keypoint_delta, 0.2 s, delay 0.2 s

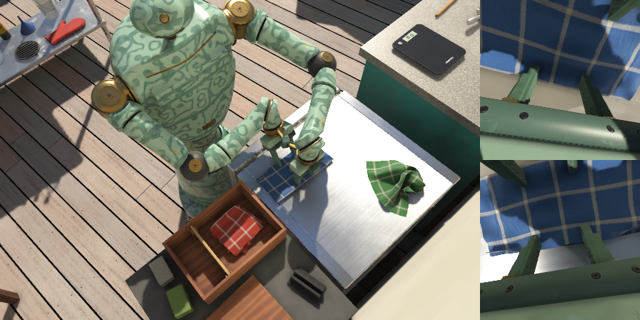R 43 1151 636, 27 91 -32, -77 1 -64, 60. L 103 1154 565, -1 100 0, 76 1 65, 60. Base. Camera 1177, -9 87 48, 99 10 0

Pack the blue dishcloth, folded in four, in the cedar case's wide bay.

R500501499501500501502501501 L500501500501500500501500500 B500500500
